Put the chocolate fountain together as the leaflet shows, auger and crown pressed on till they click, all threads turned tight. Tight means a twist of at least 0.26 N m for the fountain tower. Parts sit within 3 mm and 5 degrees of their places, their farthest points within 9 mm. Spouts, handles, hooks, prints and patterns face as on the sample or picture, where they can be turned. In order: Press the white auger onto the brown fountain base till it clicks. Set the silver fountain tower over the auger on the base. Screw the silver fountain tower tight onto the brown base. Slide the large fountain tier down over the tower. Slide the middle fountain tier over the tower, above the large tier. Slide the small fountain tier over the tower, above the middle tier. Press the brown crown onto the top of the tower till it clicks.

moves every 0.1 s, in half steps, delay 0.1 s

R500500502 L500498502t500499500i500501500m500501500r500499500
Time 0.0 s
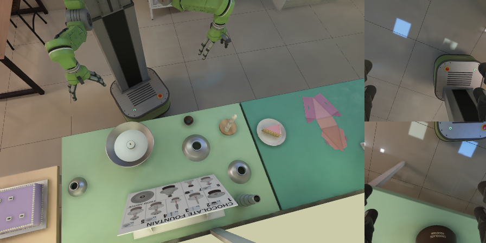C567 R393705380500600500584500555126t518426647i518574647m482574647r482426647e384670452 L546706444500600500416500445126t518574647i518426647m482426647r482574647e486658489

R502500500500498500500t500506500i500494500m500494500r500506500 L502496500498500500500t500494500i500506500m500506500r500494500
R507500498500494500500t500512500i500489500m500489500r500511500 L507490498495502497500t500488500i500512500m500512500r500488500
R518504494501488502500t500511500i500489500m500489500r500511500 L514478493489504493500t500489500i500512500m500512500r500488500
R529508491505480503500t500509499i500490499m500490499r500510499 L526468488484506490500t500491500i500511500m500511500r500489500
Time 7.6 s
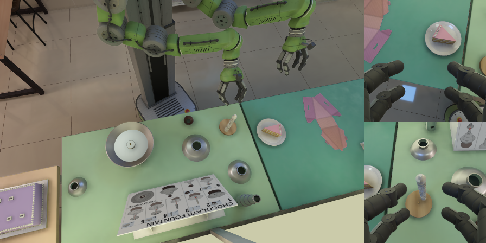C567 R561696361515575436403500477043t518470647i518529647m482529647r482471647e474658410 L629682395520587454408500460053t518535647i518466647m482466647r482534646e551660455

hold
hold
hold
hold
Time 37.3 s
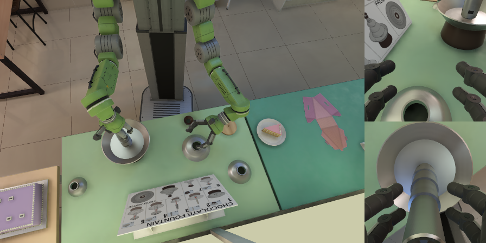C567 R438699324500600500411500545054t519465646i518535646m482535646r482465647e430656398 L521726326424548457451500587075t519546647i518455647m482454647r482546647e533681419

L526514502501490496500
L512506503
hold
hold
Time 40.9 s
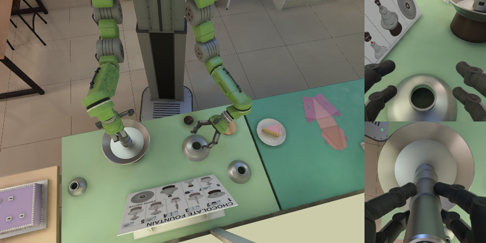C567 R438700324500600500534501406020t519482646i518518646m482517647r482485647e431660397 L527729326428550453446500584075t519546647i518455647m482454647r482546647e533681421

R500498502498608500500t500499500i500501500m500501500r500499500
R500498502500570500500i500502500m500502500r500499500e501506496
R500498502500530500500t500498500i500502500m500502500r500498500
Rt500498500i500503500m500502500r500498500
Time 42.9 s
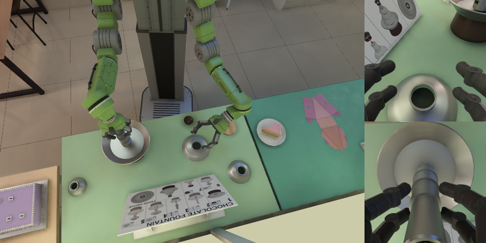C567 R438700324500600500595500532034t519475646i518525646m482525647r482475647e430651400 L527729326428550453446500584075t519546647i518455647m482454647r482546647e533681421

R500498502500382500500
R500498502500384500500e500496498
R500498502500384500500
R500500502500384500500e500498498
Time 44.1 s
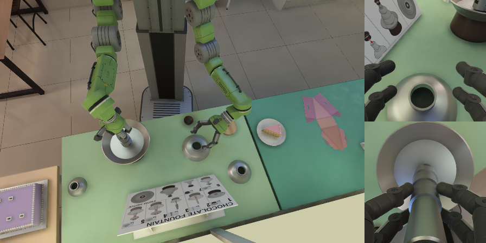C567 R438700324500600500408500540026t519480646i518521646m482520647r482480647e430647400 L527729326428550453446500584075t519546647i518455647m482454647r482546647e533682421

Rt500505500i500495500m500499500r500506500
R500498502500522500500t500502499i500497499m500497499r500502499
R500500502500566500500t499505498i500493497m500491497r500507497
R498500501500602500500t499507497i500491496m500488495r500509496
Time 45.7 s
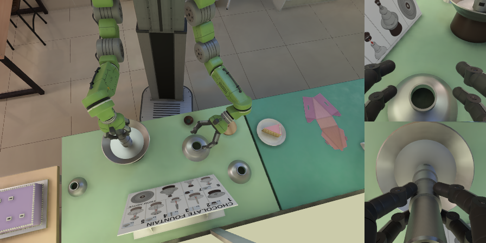C567 R438700324500600500599500516018t519483646i518518646m482516646r482483646e430660398 L527729326428550453446500584075t519546647i518455647m482454647r482546647e533682421

R500498502500618500500e501498496
R499498504500616500500
R499500504500616500500e499502496
R500500502500618500500e499498496
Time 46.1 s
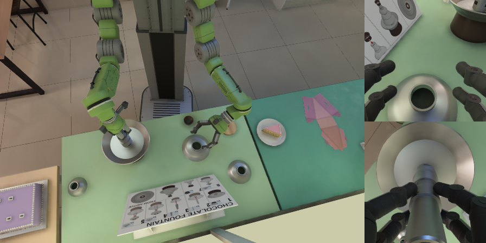C567 R438700324500600500578500438018t519483646i518518646m482516646r482484646e430661397 L526729326428550453446500584075t519546647i518455647m482454647r482546647e533682421

R499500504500618500500e500494498 Le500500498
R499500504500618500500e499500496
R500498502500618500500e499502498
R500498502498598500500
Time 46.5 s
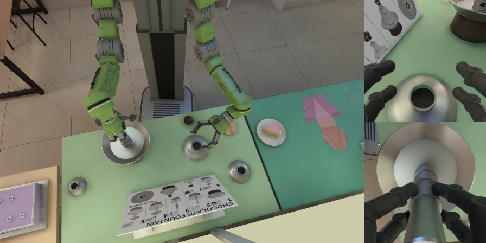C567 R438701324499600500507500400016t519483646i518515646m482517646r482485646e431661397 L527729326428550453445500584075t519546647i518455647m482454647r482546647e533682421

R500498502498556500500i500495498m500488496
Rt499505499i500494498r500510497
R495498503500506500500t499503499m500487496
Ri500496498
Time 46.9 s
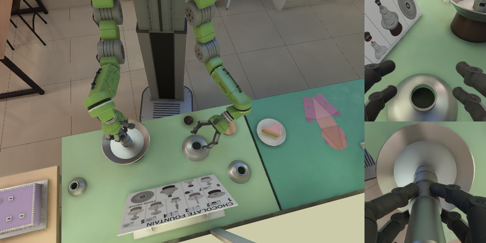C567 R438701324500600500474500403012t518485645i518513646m482518647r482483647e431662397 L527729326428550453445500584075t519546647i518455647m482454647r482546647e533682421

Rt500503499
R495500503500508500500t500506498i500492496m500482493r500515494
R495502503500518500500t500508497i500490495m500480492r500517493
R495504503500522500500m500479492
R495504503500516500500m500481493
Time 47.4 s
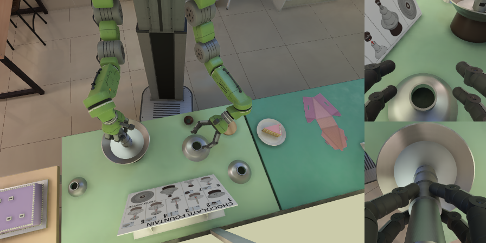C567 R438701324500600500468500405010t519486645i518512645m482518647r482483646e431662397 L527729326428550453445500584075t519546647i518455647m482454647r482546647e533682421

Ri500491496
hold
hold
Rt500503499i500495498m500489497r500510497 L494514499t500496500i500504500m500505500r500495500
Rt500501500i500499500m500499500r500501500 L491532494
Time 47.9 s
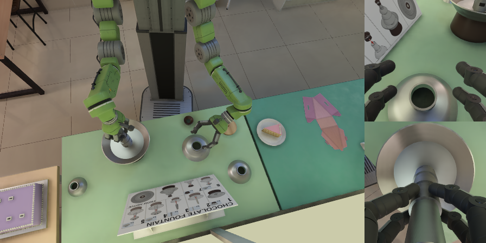C567 R439701324500600500465500406010t519486645i518512645m482519647r482482646e431662397 L527729326428550453446500584075t519546647i518455647m482454647r482546647e533682421

Rt500499500i500501500m500501500r500499500 L486552488t500499500i500502500m500501500r500498500
Rt500498500i500502500m500501500r500498500 L484564488500498500500t500491499i500514499m500513499r500487499
Rt500498500i500503500m500501500r500498500 L486556490t500498500i500502500m500502500r500498500
Rt500497500i500505500m500502500r500498500 L489538495i500502500m500502500r500498500
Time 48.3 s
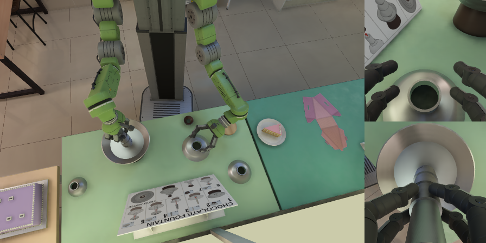C567 R439701324500600500464500407011t519485645i518512645m482521647r482480647e431662396 L525739324427550453446500584065t519541647i518460647m482459647r482540647e535683418

Rt500491501i500514502m500507500r500493500 L492516498500500500500t499500500i500498500m500499500r500502500
Rt500488501i500521502m500511499r500489500 L496504501t500498500
Ri500521502m500508499 L497498503
Ri500509501m500503500r500496500
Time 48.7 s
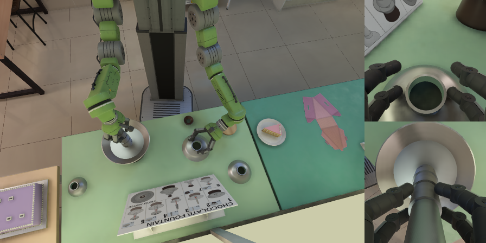C567 R438701324500600500463500407030t519477646i518523646m482527647r482474647e431663397 L523744323427550453445500584060t518538647i518462647m482462647r482538646e535683416

R500498502500496500500t500498500i500501500 Lt500497500i500503500m500503500r500497500
R501498502500474500500i500497500m500499500r500502500 Lt500492500i500508500m500508500r500492500
R500498502500444500500t500499500i500497500m500499500 Lt500499500i500502500m500502500r500498500
R499500504500414500500 Lt500489497i500515497m500516497r500485497
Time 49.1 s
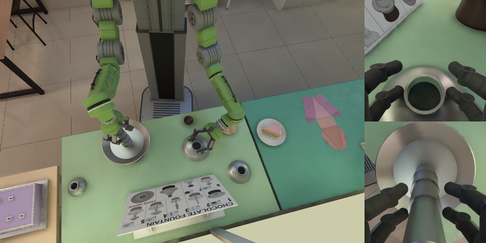C567 R438701324500600500470500405044t519471646i518531646m482530647r482470647e430662397 L523744323427550453445500584053t519534647i518465647m482465647r482535646e535683416

R499500504500396500500e499478506 Lt500478493i500531489m500533489r500467489e500502498
R499500504500388500500 Lt500466486i500546478m500548477r500452478
R500498502500386498500 Lt500473487i500537479m500550474r500450474
R500498502500384498500 Lt500515507i500479510m500506501r500494501
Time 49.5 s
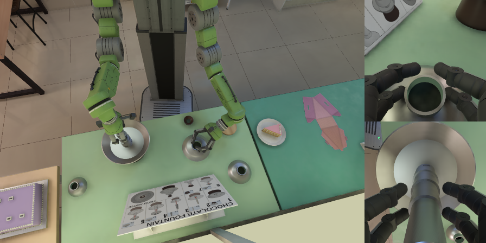C567 R438701324499600500537500407043t519471646i518529646m482530647r482471647e430659398 L523744323427550453445500584001t519511640i518495637m482469646r482532646e535683416

R498498501500384500500 Li500475512m500506501r500493501
R498500501500386500500 Li500476510m500508501r500491501
R500498502500386500500 L500498502m500510499r500489499
R500498502500384500500e499476504 L500488502m500512499r500488499e500502498
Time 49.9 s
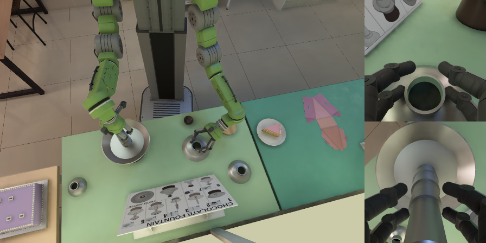C567 R438701324500600500594500465043t519471646i518529646m482530647r482471647e430655399 L523744323427550453445500584031t519525647i518477646m482467648r482533648e535683416

R500500502500384500500 L498476501m500513498r500487498
R500500502500386500500 L496456501m500514497r500485497
R499498504500386500500 L491442502m500515497r500484497
R499498504500384498500 L478436497500498500500m500517496r500483496
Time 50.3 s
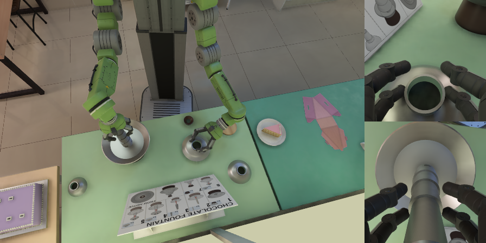C567 R438702324500600500589500545043t519471646i518529646m482530647r482471647e430651400 L523740323427550453445500584036t519526647i518474647m482467648r482533648e534683418

R497498503498384500500 L462438495m500518496r500482496
R498498501498386500500 L444432493500498500500m500519495r500481495
R500498502500386500500e500500498 L432424490500496500500m500520495r500480495
R500498502500384500500 L423418488500496502500m500521494r500479494
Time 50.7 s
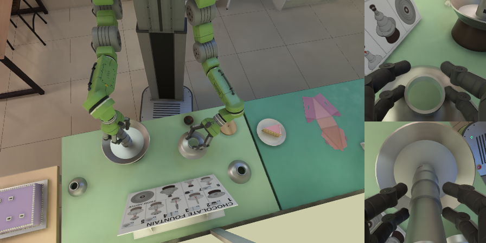C567 R438701324500600500528500596043t519471646i518529646m482530647r482471647e430647400 L516726322428551452444500583036t519526647i518474647m482468648r482533648e531683422

R500500502500384500500e500506498 L418414489498496501500m500522494r500477494
R500498502500384500500e500508498 L418412489498496501500m500523493r500476493
R499500504500388500500 L420412489500496502500m500524493r500475493
R499498504500404500500 L421412487500496502500r500474492
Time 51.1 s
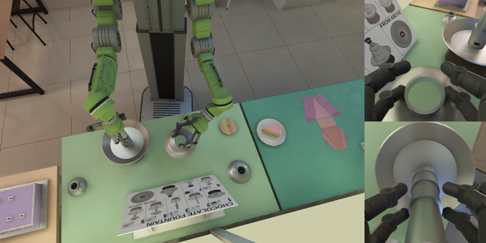C567 R438701324500600500448500586043t519471646i518529646m482530647r482471647e430648400 L500709319430550449441500581036t519526647i518474647m482468648r482532648e527681426

R500498502500424500500t500497500i500503500m500503500r500497500e499502498 L421412487500496500500m500526492r500473492
R496494493498456500500t500491500i500509500m500508500r500491500 L418412489500496500500r500473491
R492490484t500490500i500510500m500509500r500490500 L418412489500496502500m500528491r500472491
R483480469500498500500m500507500 L418412489498496501500r500471490
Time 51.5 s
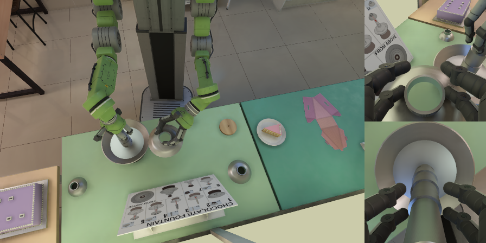C567 R438701323500600500411500546049t519468646i518532646m482532647r482468647e430648400 L483691316432551447438500579036t519526647i518474647m482468647r482532648e525679424

R474472455 L420412489498496500500m500530490r500470490
R460470437496500501500 L420412489500496500500r500469489
R448478426491500504500 L418416490500496502500m500532489r500469489
R434506433481500510500 L408432505500496502500m500533488r500468488
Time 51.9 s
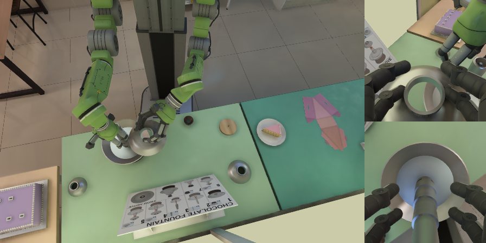C567 R432696314499600499411500545063t519461646i518539646m482539647r482461647e429644391 L466673313434550444436500577036t519526647i518474647m482468647r482532647e522674416

R425534443472500514500 L402454524500494500500m500534488r500467488
R421552454467500517500 L402484546500494500500m500535487r500466488
R420554456465502516500 L412514559
R422558456463500516500 L436538550500498502500m500536486r500465487e495504536
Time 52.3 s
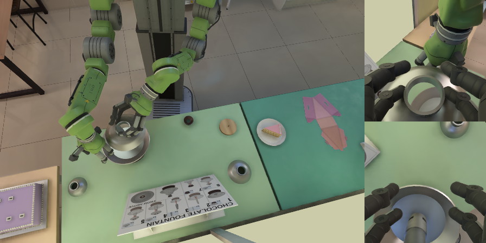C567 R417702300491598484411499545063t519460646i518539646m482539647r482461647e425648387 L447664316436550442433500574036t519526647i518474647m482468647r482531647e515671413

R425560453463500518500 L464546530500498502500m500537486r500464487
R425560451465500518500 L487544513m500538485r500463486
R425560451465500518500 L499534504500500500500m500539484
R423556453465500516500 L502516500r500462485
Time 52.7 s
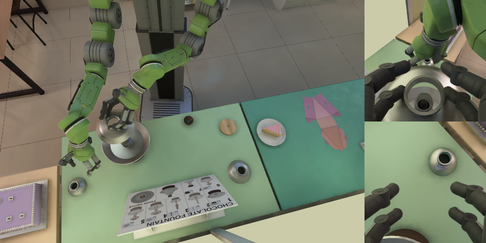C567 R401714289480590462411500545063t519460646i518539646m482539647r482461647e422658390 L437672323437550441431500573036t519526647i518474647m482468647r482531647e515673419

R426556457465500516500 Lm500540484r500461485
R435548464470500515500 Lr500460484
R449540471474500512500 Lm500541483
R465526481482500508500 L503498503m500542483r500459483
